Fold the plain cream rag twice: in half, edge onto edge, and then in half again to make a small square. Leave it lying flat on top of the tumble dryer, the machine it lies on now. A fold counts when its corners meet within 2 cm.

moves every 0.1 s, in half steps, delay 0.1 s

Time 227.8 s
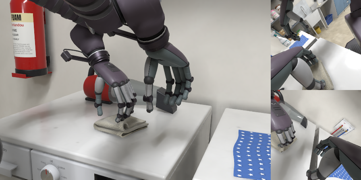C514 R519546398499600500563500577060t515504640i521580641m504579641r487580636l472583621e475474289 L486567429500600500422500562060t515496640i521420641m504420640r488420636l473417621e419475382

L500528498
L500522498
L500514498
hold
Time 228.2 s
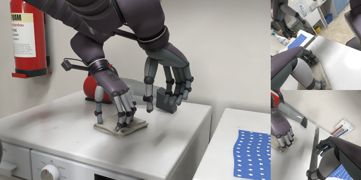C514 R519546398499600500563500577060t515504640i521580641m504579641r487580636l472583621e475474289 L486572429500600500422500562060t515496640i521421641m504420640r488420636l473417621e421475383

hold
hold
L498478498t500500499
L496452499m500500501
L487426505
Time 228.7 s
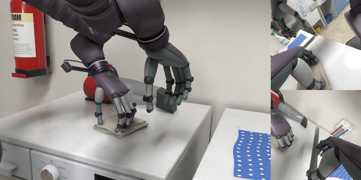C514 R519546398499600500563500577060t515504640i521580641m504579641r487580636l472583621e475474289 L486571429500600500422500562060t515495639i521421641m504420640r488420636l473417621e420475382

L473412516
L451410531
L430416544t500500501
L412428556
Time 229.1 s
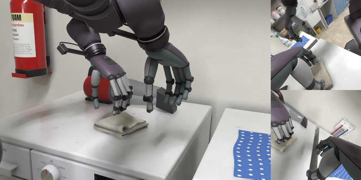C514 R519546397499600500563500577060t515504640i521580641m504579641r487580636l472583621e475474289 L482558432500600500422500562060t515495639i521421641m504420641r488420636l473417621e416475379

L401438562
L396448567
L394456568
L390468571
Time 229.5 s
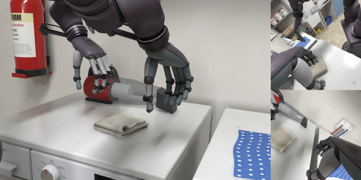C514 R519546398499600500563500577060t515504640i521580641m504579641r487580636l472583621e475474289 L464546444501600500422501562060t515496640i521421641m504420641r488420636l473417621e416475380

L396476567
L426486547
L462494522
L488498503
